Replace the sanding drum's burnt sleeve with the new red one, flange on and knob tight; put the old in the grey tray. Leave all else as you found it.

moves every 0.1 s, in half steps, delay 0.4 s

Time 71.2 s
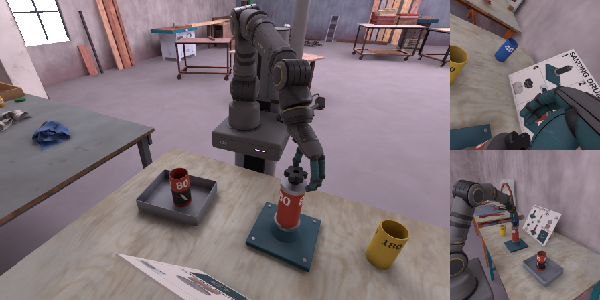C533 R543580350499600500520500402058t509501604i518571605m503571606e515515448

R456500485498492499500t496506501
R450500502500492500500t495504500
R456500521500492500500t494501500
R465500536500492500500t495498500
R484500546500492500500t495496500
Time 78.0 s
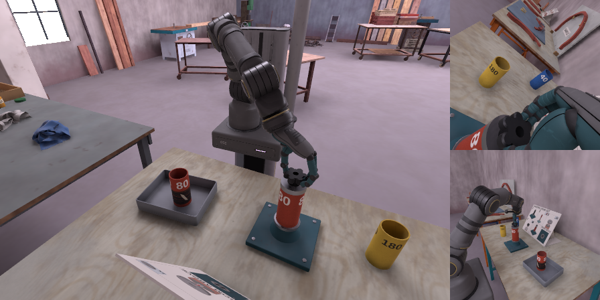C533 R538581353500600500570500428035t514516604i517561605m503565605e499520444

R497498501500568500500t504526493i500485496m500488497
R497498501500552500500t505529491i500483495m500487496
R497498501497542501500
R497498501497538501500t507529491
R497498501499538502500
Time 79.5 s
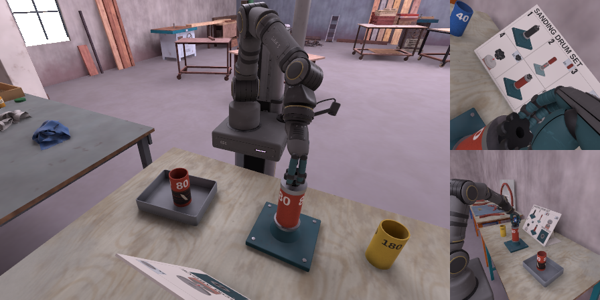C533 R538581354500600500470500405031t506518604i521559605m503563605e520513452

R497498501502516501500
R497498501502516501500t520533487i495478492m501485495
R497498501502516501500
R497498501500516500500
R496498503500516500500
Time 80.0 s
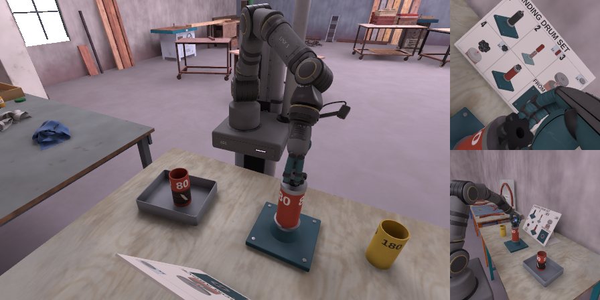C533 R538581354500600499453500412030t505518604i521559605m502562606e523513450

R496498503500518500500
R496498503502518501500
R497498501500498500500
hold
hold
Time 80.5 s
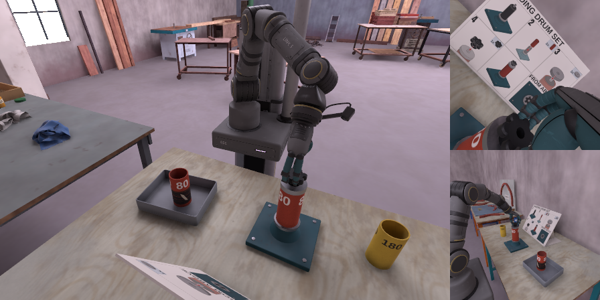C533 R538581354500600499446499416030t505518604i520559605m502562606e524514449

Rt520534487i497476492
hold
Rt514529492i497480494m502488497
Rt506511498i498493498m500496499
R500498500t499500500i499501500m499501500
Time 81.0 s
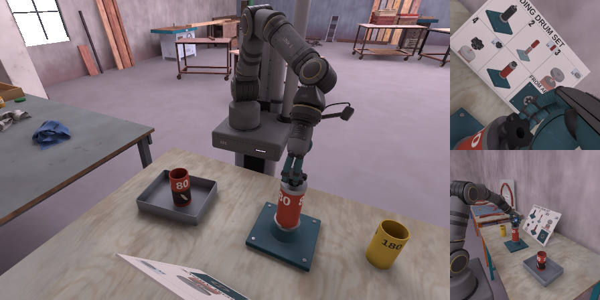C533 R538581354500600499447499415030t506518604i520559605m502562606e524514449

Rt500499500i499502500m499502500
Rt501499500i499502500m500502500
R497496501t502498500i499502500m500502500
Rt503494500i499505500m501504500
Rt506489500i499512499m501510499
Rt508483500i499518499m502515499
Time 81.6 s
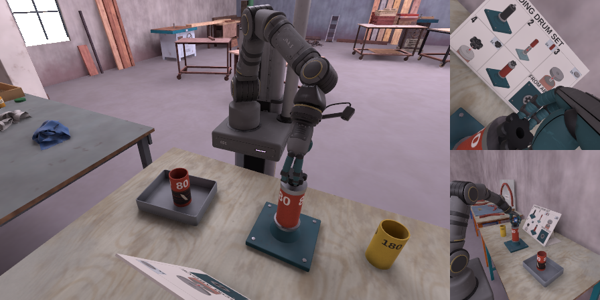C533 R538581354500600499446499416034t505516604i521560606m501564606e524514449

Rt507488500i497515499m502510499
Rt503495500i497505500m501503500
Rt501501500i498499500
R498496499i500497500
R498484499i500498500
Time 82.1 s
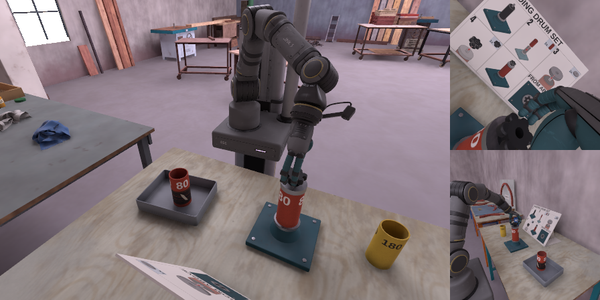C533 R538581354500600499446499416055t510505604i520573605m502574605e524514449

R499470502
R504452511
R510438525
R523432544
R534434563
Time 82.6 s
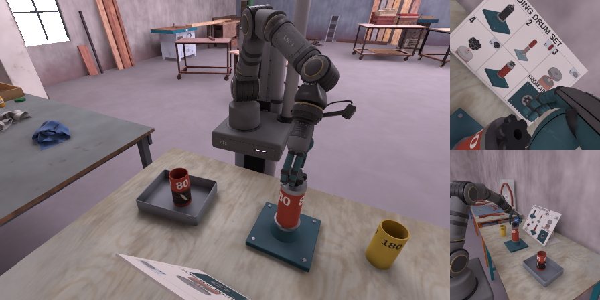C533 R538579354500600499446499416063t513501604i518577605m503577605e524514449

R538444572503500499500
R537456574
R531468560
R523478544
R513488524
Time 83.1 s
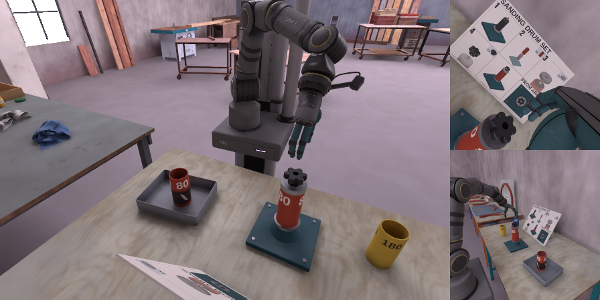C533 R543566362500600499446499416063t513501604i518577605m503577605e524511457

hold
hold
hold
hold
hold
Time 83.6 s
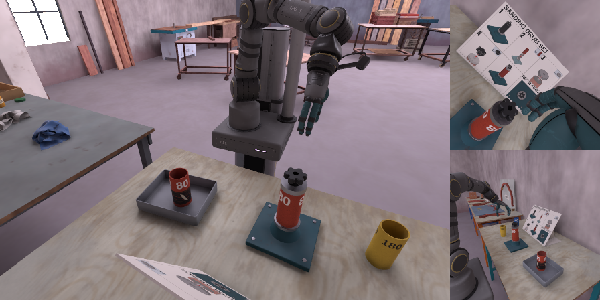C533 R549560373500600500446500416063t513501604i518577605m503577605e523508466

hold
hold
hold
R497500501
hold
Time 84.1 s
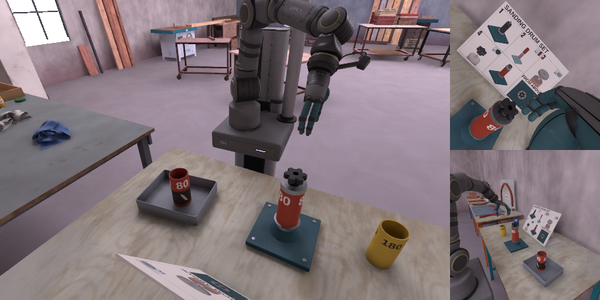C533 R549560373500600500446500416063t513501604i518577605m503577605e523508466

hold
hold
hold
hold
hold
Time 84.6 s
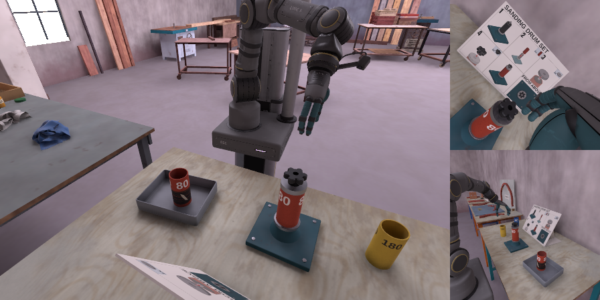C533 R549560373500600500446500416063t513501604i518577605m503577605e523508466

done
